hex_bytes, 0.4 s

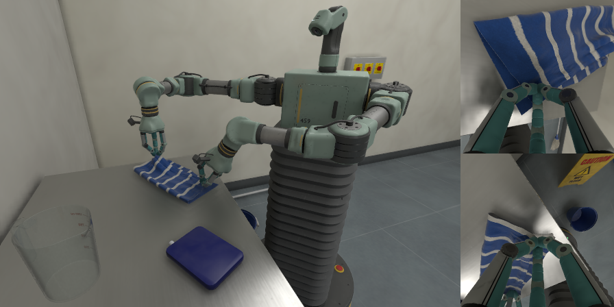R -291 390 885, 0 100 0, 73 0 68, 0, tips 0 -5 148, 5 4 148, -9 6 148. L -86 430 730, -49 84 23, -76 -54 36, 0, tips 0 6 146, 4 -2 146, -6 -2 146. Camera 446, 0 41 91, 100 0 0

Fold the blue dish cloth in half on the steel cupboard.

7FA8ED915803805905BAB8008008008008008008008008008307787AB800800800C3A800800800800800800800800800
